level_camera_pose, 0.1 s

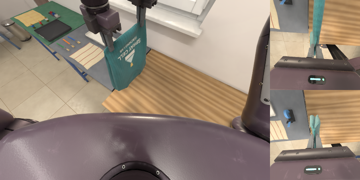R 26 241 463, 0 100 0, 79 0 -61, 5. L -98 242 302, 1 100 0, 79 0 -61, 7. Base. Camera 665, 0 90 44, 100 0 0
R507560366500600500579500439005 L475561326501600500579500439007 B500500500

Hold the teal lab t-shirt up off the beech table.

R507560366500600500580500440000 L476560325500600500580500439005
